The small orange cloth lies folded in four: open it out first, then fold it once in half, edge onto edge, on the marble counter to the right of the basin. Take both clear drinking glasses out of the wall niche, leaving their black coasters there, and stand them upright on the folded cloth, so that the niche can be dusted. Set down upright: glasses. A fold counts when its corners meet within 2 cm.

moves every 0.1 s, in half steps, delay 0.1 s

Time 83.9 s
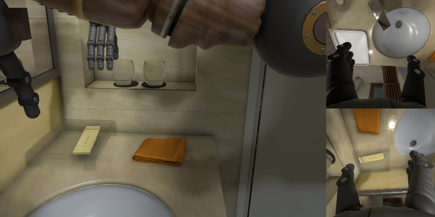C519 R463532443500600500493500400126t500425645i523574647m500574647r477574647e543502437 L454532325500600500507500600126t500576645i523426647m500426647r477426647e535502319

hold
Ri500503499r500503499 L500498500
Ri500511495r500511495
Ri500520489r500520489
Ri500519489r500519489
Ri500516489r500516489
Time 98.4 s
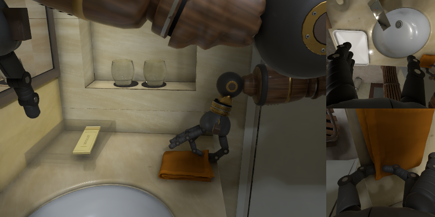C519 R529607445470595489405471510009t500483629i523602629m500510631r477602629e632543448 L454532325500600500507500600126t500576645i523426647m500426647r477426647e535503319

Rt500505500m500495500
R500494500t500505500m500495500
R498482499t500506499m500494499
R496468501t500502498m500498498
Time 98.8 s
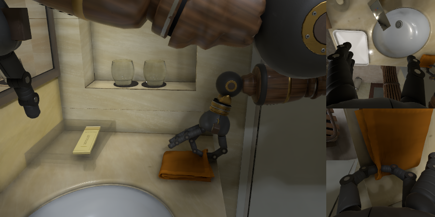C519 R529606445470595489405471510002t500486630i523602629m500507632r477602629e632543448 L454532325500600500507500600126t500576645i523426647m500426647r477426647e535503319

R491456501t500505496i500499502m500492495r500499502
R487452502t500508494i500496504m500488492r500496504
R485456502t500510494i500494505m500485491r500494505
R487464500i500492506r500492506
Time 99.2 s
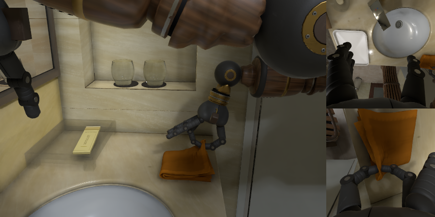C519 R527598446470595489405471510001t500487630i523602630m500506631r477602630e631543450 L454532325500600500507500600126t500576645i523426647m500426647r477426647e535503319

R494478500i500492506r500492506
Ri500495503r500495503
hold
R500500500i500501499r500501499
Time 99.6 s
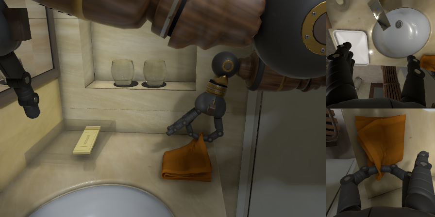C519 R525593446470595489405471510001t500487630i523588640m500506631r477588640e629543451 L454532325500600500507500600126t500576645i523426647m500426647r477426647e535503319

Ri500503498r500503498
hold
R492492500499500497500
R477478501500500494500i500503498r500503498
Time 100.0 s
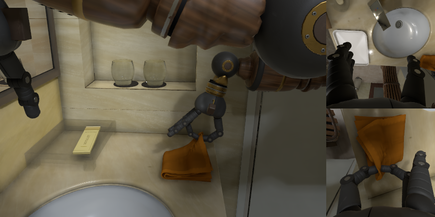C519 R525593446470595489405471510001t500487630i523586642m500506631r477586642e629543451 L454532325500600500507500600126t500576645i523426647m500426647r477426647e535503319

R460466500502500492500
R448460500504498493500
R439462502504498493500
R432468504506500495500
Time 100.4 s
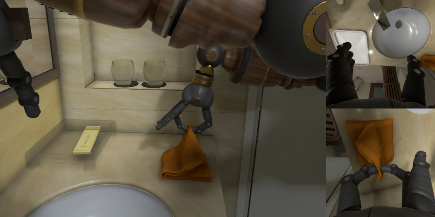C519 R516585446475596490403476509001t500487630i523586642m500506631r477586642e617544449 L454532325500600500507500600126t500576645i523426647m500426647r477426647e535503319

R425476504506500500500
R424486503507500504500
R425500504508500507500
R429518505510500509500
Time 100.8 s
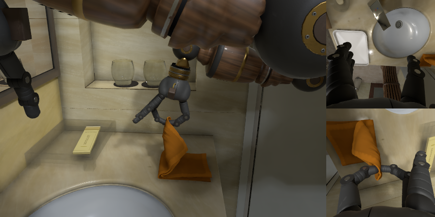C519 R499581447475597495403475508001t500487630i523586642m500506631r477586642e599542445 L454532325500600500507500600126t500576645i523426647m500426647r477426647e535503319

R434530503508502513500
R441538502508502513500
R451542503507500513500
R461542505505500512500
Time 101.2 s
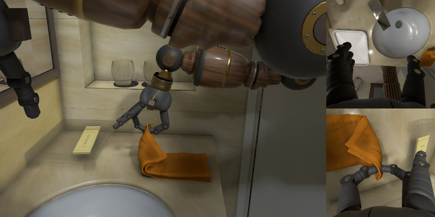C519 R484589448467595501406467507001t500487630i523586642m500506631r477586642e589540440 L454532325500600500507500600126t500576645i523426647m500426647r477426647e535503319

R467542504503500511500
R470546503501500509500
R474542502501500509500
R480532502500500508500
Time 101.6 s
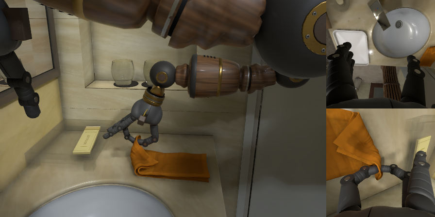C519 R476598449461592503408461506001t500488630i523586642m500506631r477586642e585538439 L454532325500600500507500600126t500576645i523426647m500426647r477426647e535503319

R485520502t500507495i500504497m500489492r500504497
R491508501t500500497m500500496
R494500500t500491500i500511492m500512499r500511492
R494498500t500488501i500518486m500517500r500518486
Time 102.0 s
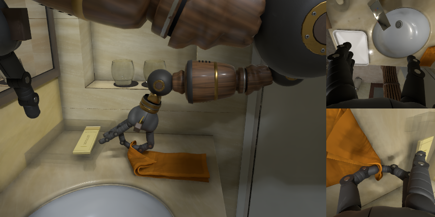C519 R473602450458591503409458506003t500487629i523586642m500507630r477586642e582537439 L454532325500600500507500600126t500576645i523426647m500426647r477426647e535503319

R494498500t500488501m500516501
Rt500493501i500510492m500508501r500510492
Rt500497500i500506495r500506494
Rr500503497
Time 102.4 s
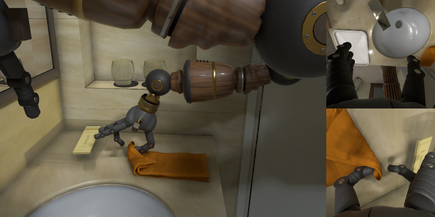C519 R472602450458591503409458506030t500476629i523600631m500523631r477600631e581536439 L454532325500600500507500600126t500576645i523426647m500426647r477426647e535503319

Ri500501498
R498496499
R492488500i500502498
R489476501
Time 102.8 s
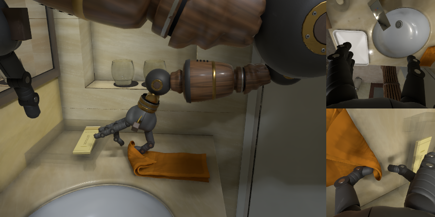C519 R472602450458591503409458506030t500475629i523599632m500523631r477600632e581536439 L454532325500600500507500600126t500576645i523426647m500426647r477426647e535503319

R489466501
R491460501
R496454501502500501500
R502456494504490499500
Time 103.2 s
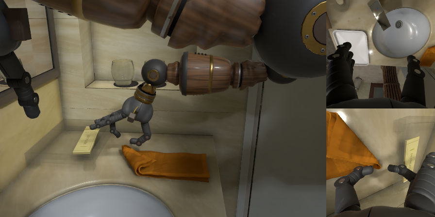C519 R469594450458591503409458506030t500475629i523601630m500523631r477600632e579535440 L454532325500600500507500600126t500576645i523426647m500426647r477426647e535503319

R507466485507474498500
R510482480512462495500
R511496478516454495500
R510502476516450495500
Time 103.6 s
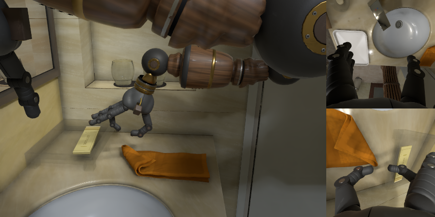C519 R471588446460592501410460483030t500475629i523601630m500523631r477600632e580536439 L454532325500600500507500600126t500576645i523426647m500426647r477426647e535502319

R510502474516450495500
R512502474516450495500
R512504474516448495500
R512504474516448495500
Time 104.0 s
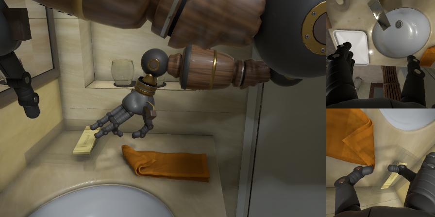C519 R473589441464593497423469444030t500475629i523601630m500523631r477600632e580536436 L454532325500600500507500600126t500576645i523426647m500426647r477426647e535503319

R510504474516450495500
R510504474516450495500
R510502474516450495500
R512502474516450495500
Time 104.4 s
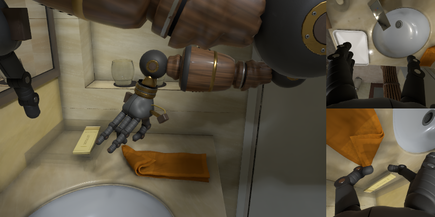C519 R476590435469595496450481416030t500475629i523601630m500523631r477600632e579536432 L454532325500600500507500600126t500576645i523426647m500426647r477426647e535503319

R512504474516450495500
R512504476514454494500
R509504478512460495500
R508512482509472497500
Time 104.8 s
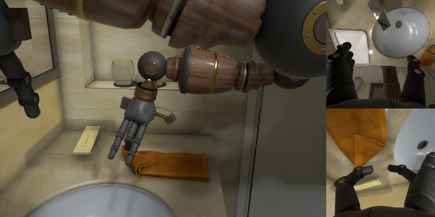C519 R478591429475597497484493402030t500475629i523601630m500523631r477600632e579536428 L454532325500600500507500600126t500576645i523426647m500426647r477426647e535503319

R511520485504486499500
R512524487502494501500
R512524489
R507516492
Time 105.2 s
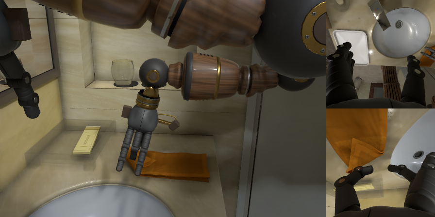C519 R480596426476597498495497400030t500475629i523601630m500523631r477600632e580536425 L454532325500600500507500600126t500576645i523426647m500426647r477426647e535503319

R503506497
hold
hold
R504502514497512495500
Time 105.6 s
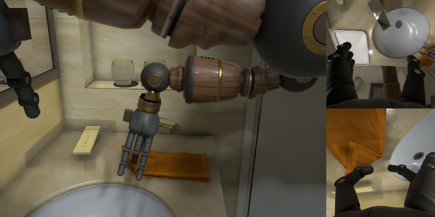C519 R481597425475597498494497400030t500475629i523601630m500523631r477600632e581536424 L454532325500600500507500600126t500576645i523426647m500426647r477426647e535503319

R508504528493524489500
R512504542490534484500
R514506550487540481500
R515508553487544481500
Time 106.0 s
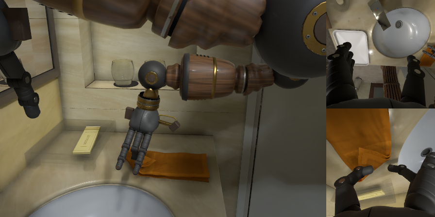C519 R483598432484599496474492404030t500475629i523601630m500523631r477600632e579535429 L454532325500600500507500600126t500576645i523426647m500426647r477426647e535503319

R514508548489542482500
R512520535492530487500
R506530521494516492500
R504528508
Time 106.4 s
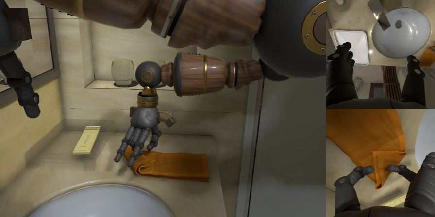C519 R486602441494599491448490415030t500475629i523601630m500523631r477600632e575533438 L454532325500600500507500600126t500576645i523426647m500426647r477426647e535503319

R500520500500502500500r500503498
R500514500
R500510500
R500506500
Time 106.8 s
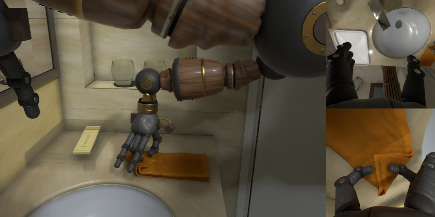C519 R486607442495599491446490416030t500475629i523601630m500523631r477601630e573532439 L454532325500600500507500600126t500576645i523426647m500426647r477426647e535503319

Rt500505500i500501499m500495500r500501499
hold
R499498497m500495500
R499498496t500503500m500495500
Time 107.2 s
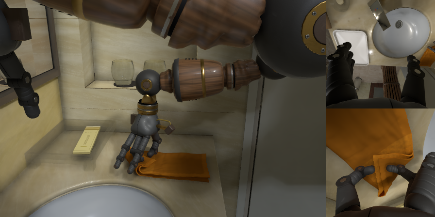C519 R486607442494599491446489416023t500478629i523601631m500519631r477602629e573532439 L454532325500600500507500600126t500576645i523426647m500426647r477426647e535503319

R499498496t500503500m500495500
Rt500503499m500495499
R499498497t500504499m500495499
Rt500504499m500495500
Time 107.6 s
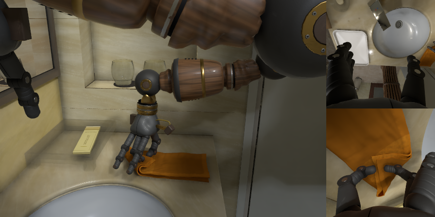C519 R486607441494599491446490416015t500481629i523601631m500514631r477603629e573532438 L454532325500600500507500600126t500576645i523426647m500426647r477426647e535503319

Rt500504500m500495500
Rt500504500m500495500
R501496498t500504500m500495500
R499480497t500505499m500495500
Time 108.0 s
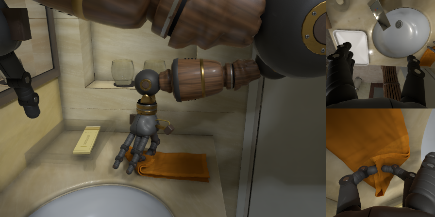C519 R486607441494599491446490416005t500485629i523600631m500508631r477603629e573532438 L454532325500600500507500600126t500576645i523426647m500426647r477426647e535503319

R497466495t500505499m500495500
R497462495t500505499m500494499
R499466496t500502498m500497498
R499480497t500505497i500501499m500492495r500497502
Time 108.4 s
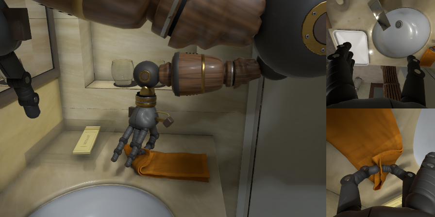C519 R485600440494599491446489416002t500487630i523600631m500507632r477603629e573532437 L454532325500600500507500600126t500576645i523426647m500426647r477426647e535503319

Rt500507495i500497502m500488492r500494505
Rt500508495i500494505m500487492r500494505
R500498500i500493505r500494505
R500498500500502500500i500495503r500494505
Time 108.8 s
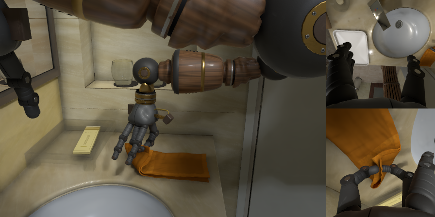C519 R485599439495599491446490416001t500488630i523595636m500506631r477597634e573532437 L454532325500600500507500600126t500576645i523426647m500426647r477426647e535503319

R497494497499512502500i500496503r500493505
R492488493501522504500i500493504r500493504
R488484490502534507500r500493504
R485482489501544509500i500497502r500493504
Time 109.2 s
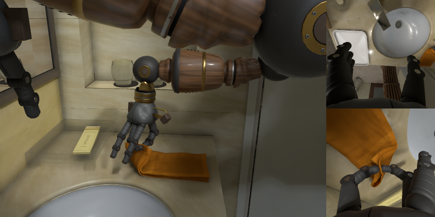C519 R483597438491599492437488423001t500488630i523587641m500506631r477588640e574533437 L454532325500600500507500600126t500576645i523426647m500426647r477426647e535503319

R481484488498548512500i500496502r500493504
R479492485497548516500r500493504
R478500483497548518500i500498501
R476504484496546520500i500498501r500497501
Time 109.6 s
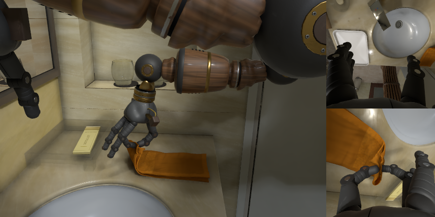C519 R479595436479598497415480451001t500488630i523582643m500506631r477581644e576534433 L454532325500600500507500600126t500576645i523426647m500426647r477426647e535503319

R476510484495544522500i500498501
R476514482493544523500r500499500
R478524483490542524500r500499500
R481534486488536524500i500498500
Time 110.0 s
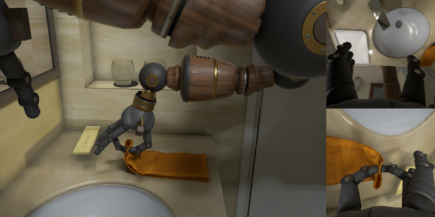C519 R472597432463593502408464484001t500488629i523581644m500506632r477578645e579536428 L454532325500600500507500600126t500576645i523426647m500426647r477426647e535503319

R486530491490526520500
R490520493493516515500m500488493
R493510496496508507500t500503497i500506497m500495495r500507497
R494502498t500494499i500513493m500507498r500514493
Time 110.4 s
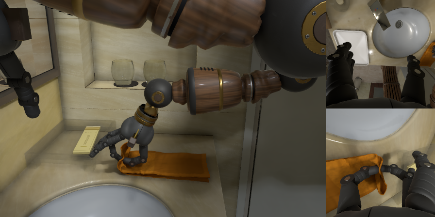C519 R469603430452588504412452503001t500488629i523579644m500506632r477578645e582537426 L454532325500600500507500600126t500576645i523426647m500426647r477426647e535503319

R491498501t500488501i500517490m500516499r500518489
R491500501t500487502i500514491m500517500
Rt500491501i500511492m500511501r500512491
Ri500508494
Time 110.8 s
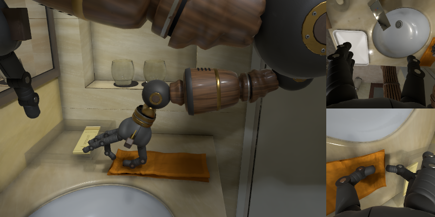C519 R467603430452588503413452504025t500478630i523596634m500521630r477595635e580536426 L454532325500600500507500600126t500576645i523426647m500426647r477426647e535503319

Rr500506496
Rt500500499
R500498500
R494490500
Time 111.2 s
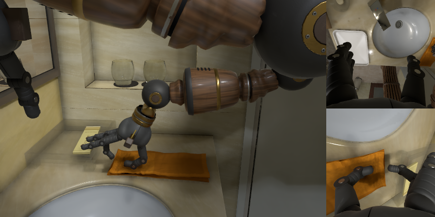C519 R467603430452588503413452504030t500475629i523602630m500523631r477602630e580536426 L454532325500600500507500600126t500576645i523426647m500426647r477426647e535503319

R489482501
R487472500r500502498
R489462501
R496452501
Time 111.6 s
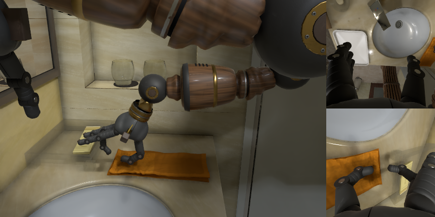C519 R465598430452587503413452504030t500476628i523602630m500523631r477601631e578535426 L454532325500600500507500600126t500576645i523426647m500426647r477426647e535503319

R502450501503496499500
R509462499509480497500
R515476498514462494500
R520490498517452493500
